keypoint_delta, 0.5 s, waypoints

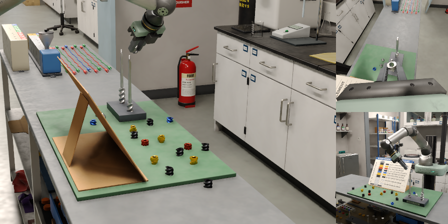R -105 386 1839, -42 73 53, 78 0 62, 22. Base. Camera 661, 0 32 95, 100 -1 0

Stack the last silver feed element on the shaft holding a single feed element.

R482518523515500513481500486 B500500500
